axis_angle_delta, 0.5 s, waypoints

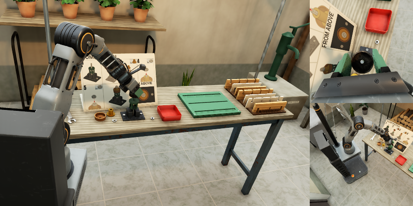R 530 -282 158, 40 -52 -76, -80 -60 0, 56. Base. Camera -586 -261 778, 85 -10 -52, -4 -99 12

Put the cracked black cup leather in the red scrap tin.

position: 0.9 -4.1 2.9; rotation: -0.08 0.05 -1.00 3.9; gripper: 5.1
